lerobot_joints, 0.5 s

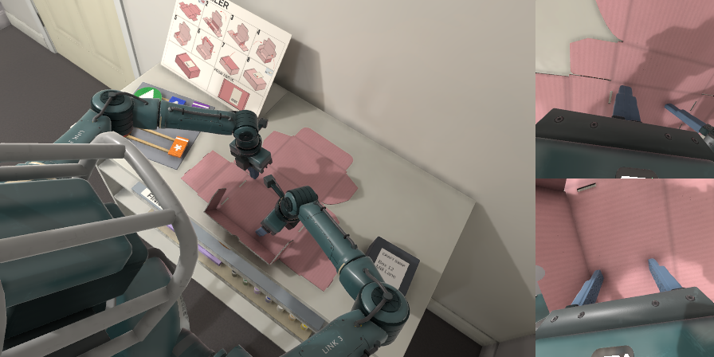R joints 77 22 -102 84 89 -56 -29, 475 -11 17, 0 31 -95, 100 0 0, 80. L joints 75 27 -91 74 82 -70 47, 552 112 40, 8 -15 -99, -1 -99 15, 0. Torso joints 424. Base. Camera 65 -217 968, 46 26 -85, 62 -78 9
{"right_j1.pos": 77.0, "right_j2.pos": 21.7, "right_j3.pos": -101.7, "right_j4.pos": 83.6, "right_j5.pos": 88.6, "right_j6.pos": -56.4, "right_j7.pos": -29.2, "right_grip.pos": 73, "left_j1.pos": 75.1, "left_j2.pos": 26.6, "left_j3.pos": -90.8, "left_j4.pos": 73.6, "left_j5.pos": 82.0, "left_j6.pos": -69.6, "left_j7.pos": 47.2, "left_grip.pos": 0, "t1.pos": 423.5, "forward.pos": 0.0, "left.pos": 0.0, "turn_left.pos": 0.0}

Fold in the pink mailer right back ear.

{"right_j1.pos": 76.1, "right_j2.pos": 21.2, "right_j3.pos": -102.0, "right_j4.pos": 82.3, "right_j5.pos": 88.8, "right_j6.pos": -56.2, "right_j7.pos": -30.1, "right_grip.pos": 73, "left_j1.pos": 72.6, "left_j2.pos": 15.9, "left_j3.pos": -89.2, "left_j4.pos": 50.7, "left_j5.pos": 86.6, "left_j6.pos": -71.6, "left_j7.pos": 34.0, "left_grip.pos": 1, "t1.pos": 423.9, "forward.pos": 0.0, "left.pos": 0.0, "turn_left.pos": 0.0}
